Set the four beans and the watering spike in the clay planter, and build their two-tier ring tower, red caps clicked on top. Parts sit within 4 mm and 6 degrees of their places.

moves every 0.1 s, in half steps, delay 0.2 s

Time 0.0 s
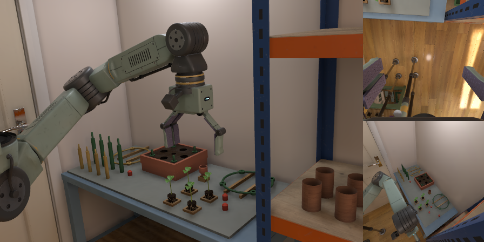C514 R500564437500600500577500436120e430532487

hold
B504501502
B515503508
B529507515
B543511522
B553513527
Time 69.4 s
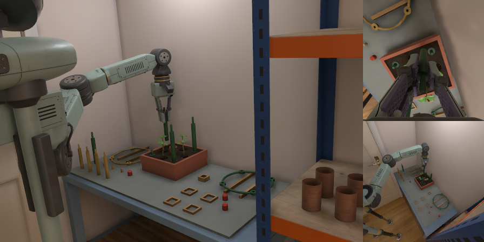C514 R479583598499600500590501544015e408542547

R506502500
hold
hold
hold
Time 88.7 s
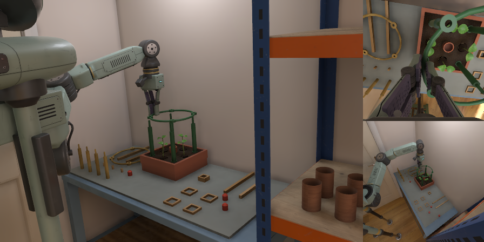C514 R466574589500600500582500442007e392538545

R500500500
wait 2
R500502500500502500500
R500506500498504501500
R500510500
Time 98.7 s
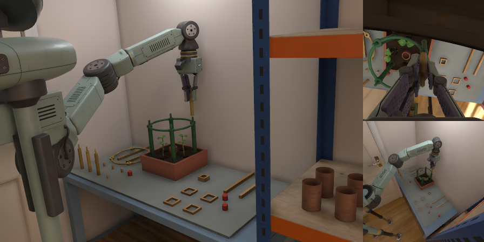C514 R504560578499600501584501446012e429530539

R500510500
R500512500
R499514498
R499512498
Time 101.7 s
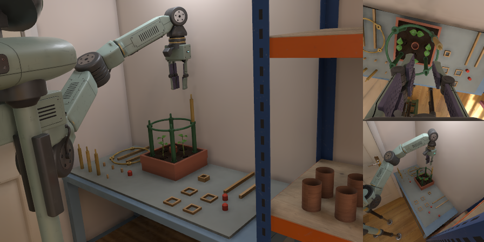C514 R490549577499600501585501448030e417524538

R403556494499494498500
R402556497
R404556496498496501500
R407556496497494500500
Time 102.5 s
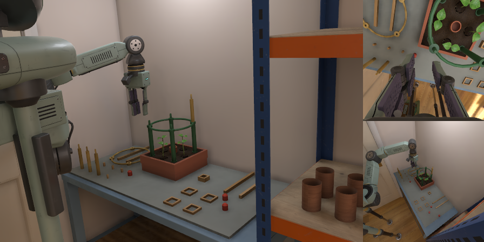C514 R449572575500600501589500454030e370535537

R404556496498494501500e416528461
R404554496500496500500
R404556496500496500500
R410554496500494500500
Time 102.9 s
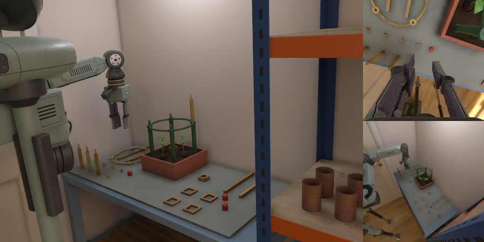C514 R429584574500600500591500457030e353541529

R418548497
R428540496498496501500
R445530497
R462522499
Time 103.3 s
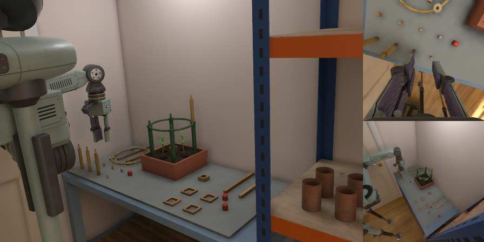C514 R412594573500600500592500460030e340548520

R480512499500498500500
hold
hold
R501500502
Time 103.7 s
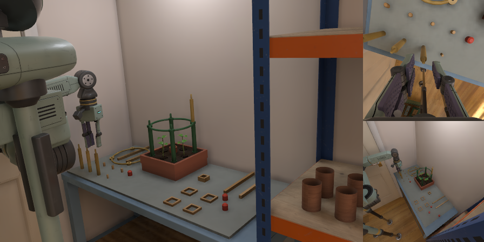C514 R406597573500600500592500462030e336551517

hold
R500506500
R500516500
R500532500
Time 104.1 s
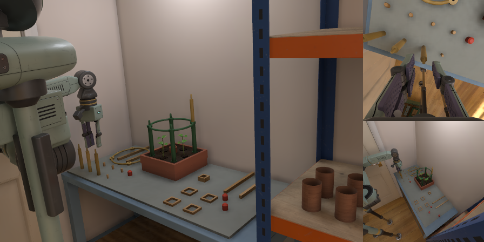C514 R406597573500600500592500462030e337551517

R500548500
R500554500
R500554500
R500542500
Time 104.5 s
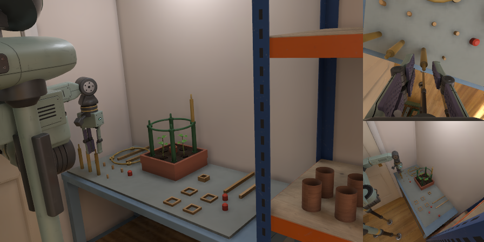C514 R406606573500600500592500462030e336555517

R500524500
R500512500500500500479
R500506500
hold
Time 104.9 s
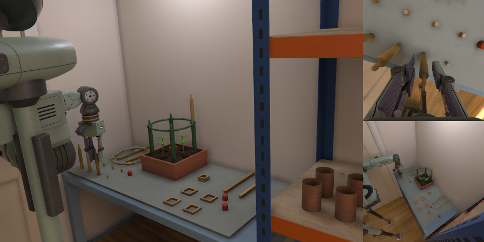C514 R406612573500600500592500462030e335558517

hold
hold
hold
hold
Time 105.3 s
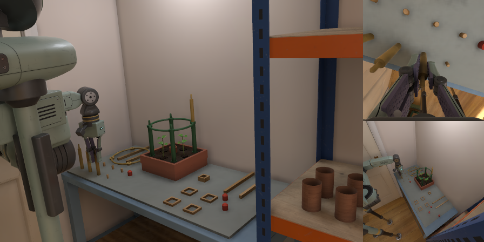C514 R406613573500600500592500462012e335558517

hold
R500490500
R500476500
R503454500
R509436498
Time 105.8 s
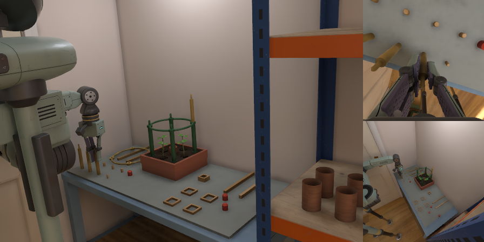C514 R406611573500600500592500462011e335558517

R522422495
R538418492
R559422486
R576434485
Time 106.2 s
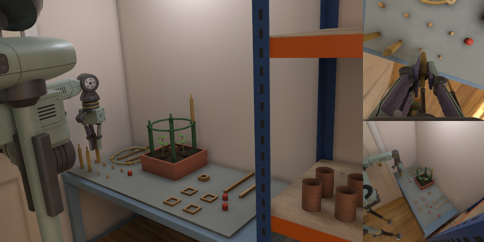C514 R411595572500600500592500462011e339549519

R589440481
R597442478e567450538
R597444478
R600444478500502500500
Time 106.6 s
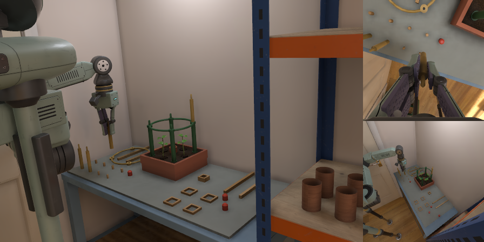C514 R428582568500600500592500462011e350540527

R598446479
R598446479500500500500
R600446478
R601450476
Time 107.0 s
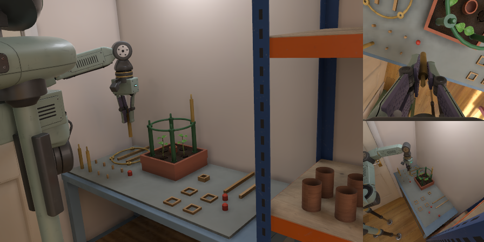C514 R449570564499600500592501461011e367531533

R600462478e590466512
R600470478e591484517
R591480480e589506524
R578490483e574510518
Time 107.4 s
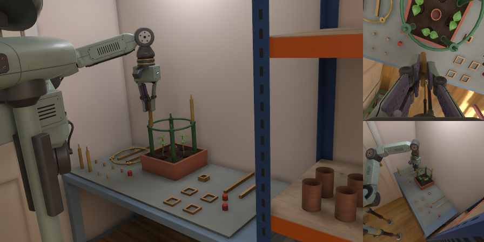C514 R470561559499600500592501461011e387525537

R553498488503500500500e549502508
R533500493
R515500495
hold
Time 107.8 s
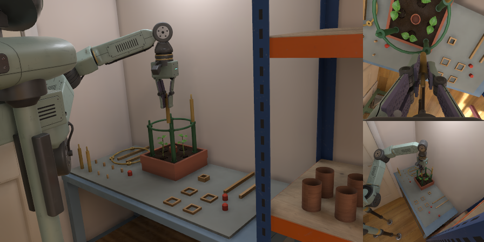C514 R482560556499600501592502461011e397526540

R498500501499500498500
hold
hold
R501504502
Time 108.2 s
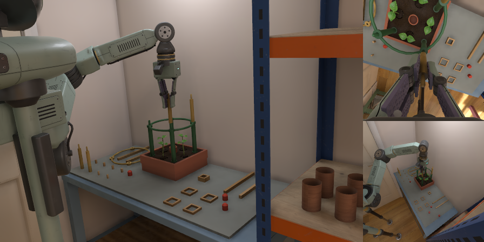C514 R483560556499600500592501461011e399526540

R501506502499500498500
R500510500
R500510500
R500512500
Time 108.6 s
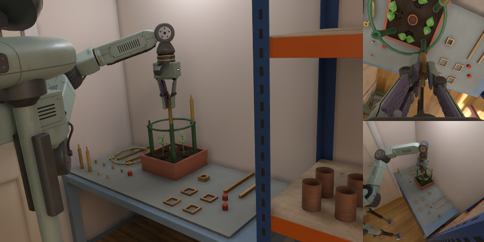C514 R483561556500600500592500461011e399526540

R500512500
R500512500
R500512500
R500512500
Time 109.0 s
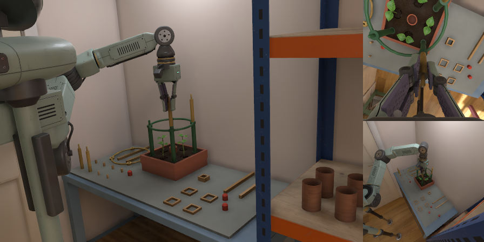C514 R483563556500600500592500461011e398528541

R500510500
R500510500
hold
hold
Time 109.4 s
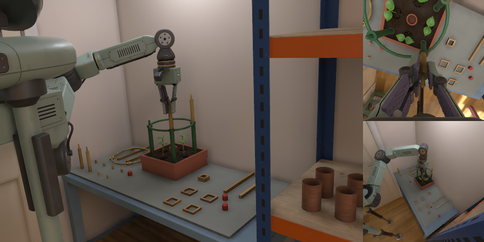C514 R483566556500600500592500461011e398529541

hold
R500502500500500500512
hold
hold
hold
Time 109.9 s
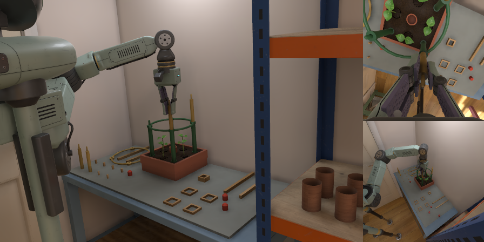C514 R483566556500600500592500461013e397529542

hold
hold
R500494500
R500484500
R500468500
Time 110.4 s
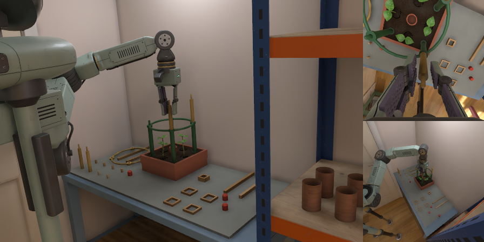C514 R483566556500600500592500461024e397529541

R497450500
R491434502500500500506
R487422503
R477432507500498500500
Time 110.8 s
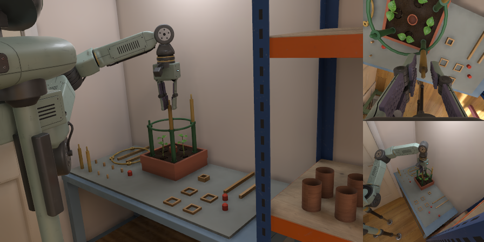C514 R483558556500600500592500461024e399525540

R464452513
R445482518500496500500
R430514523500496500500e437506494
R419538525498496501500
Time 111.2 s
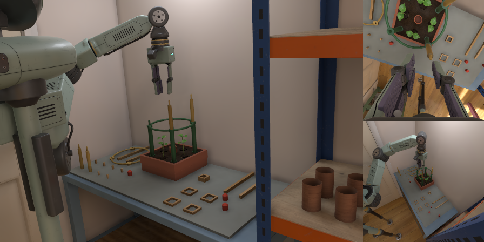C514 R478546558500600500592500462030e398521537

R414552526498494501500
R414556526500494500500
R413558527500496500500
R413556527500496500500
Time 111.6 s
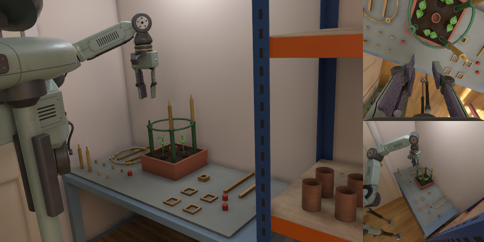C514 R460554563500600499594500466030e378527536

R413558527500494500500
R411560529501494502500e426538479
R413560527500494503500e431534475
R413558527498496501500e436530471
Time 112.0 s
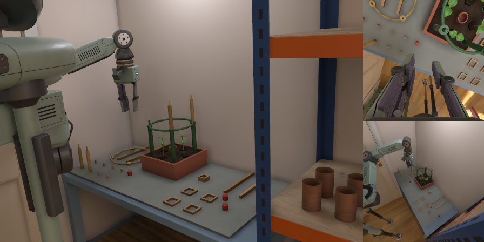C514 R441566569501600500595499469030e362536533

R413556527500496500500e439512460
R413556527500494500500e442510457
R410558527e446522462
R414558526500496500500
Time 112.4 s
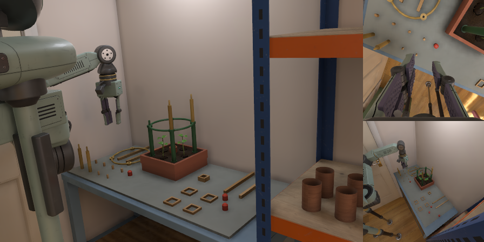C514 R426577574500600500596499472030e352540528

R414558526500494500500
R423550524
R435542519501496502500
R452532515
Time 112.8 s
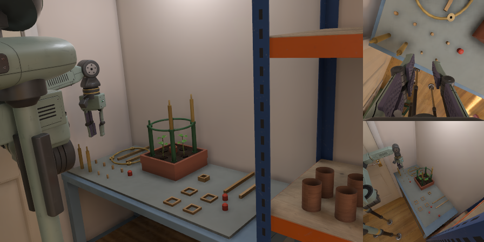C514 R405590580501600499597499476030e339548519

R469520510
R481512506
R491506502500498500500
hold
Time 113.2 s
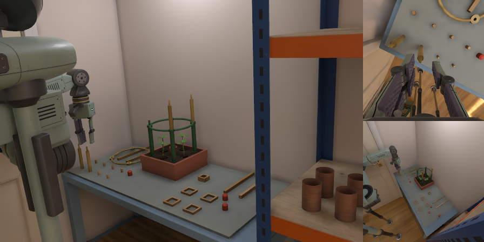C514 R396596583500600500597500477030e336551516

hold
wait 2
R502510499
R502524499
R500540500
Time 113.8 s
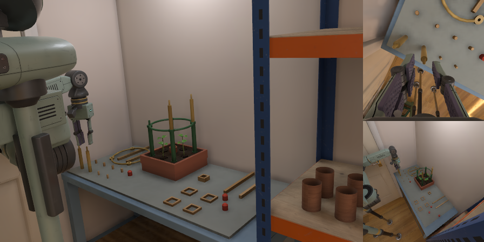C514 R395597583500600500598500478030e336552516

R501552502
R500556500
R500550500
R500534500
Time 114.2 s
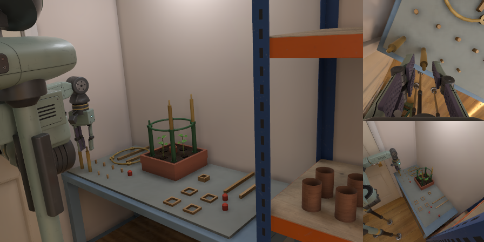C514 R395606583500600500598500478030e335557516

R500518500500500500479
R500506500
R500502500
hold
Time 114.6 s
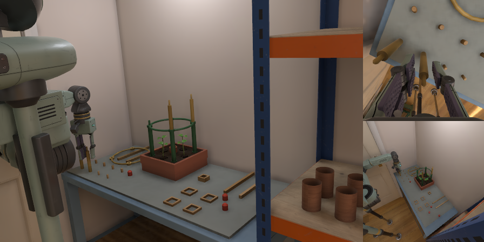C514 R395612583500600500598500478029e335559516

hold
hold
hold
hold
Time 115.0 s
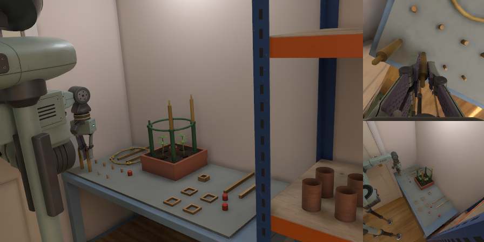C514 R395613583500600500598500478012e335559516

R500490500
R502476499
R503456500
R507440502
R520428504500496500500
